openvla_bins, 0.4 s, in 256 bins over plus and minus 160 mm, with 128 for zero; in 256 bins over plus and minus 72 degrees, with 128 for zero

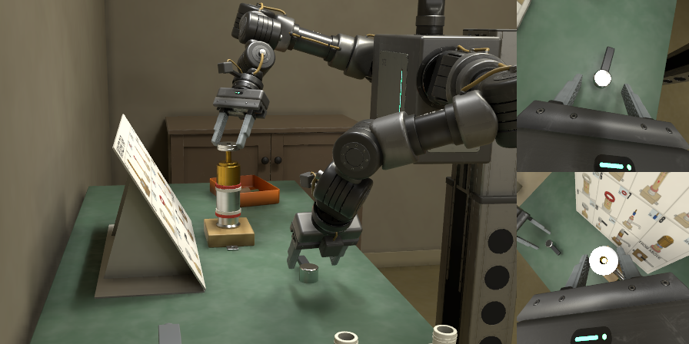R -64 -68 1381, -28 89 -37, -90 -11 42, 50. L 100 159 1170, -16 64 75, 97 -4 25, 72. Base. Camera 1281, 1 -98 -22

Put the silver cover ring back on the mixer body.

127 149 133 128 128 128 93 125 141 143 128 128 128 167 128 128 128
